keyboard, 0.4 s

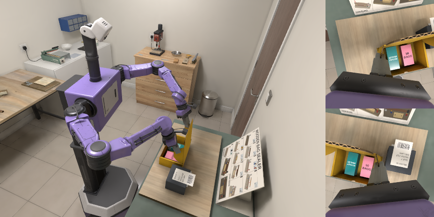R 133 796 697, 44 90 -2, 2 -3 -100, 2. L 212 796 914, 35 90 -27, -66 3 -75, 2. Base. Camera 991, 4 59 81, 100 -6 0

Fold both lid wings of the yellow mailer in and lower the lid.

R> a12 f9 w16 e16 l9 L> a20 f10 s2 k6 q16 l7
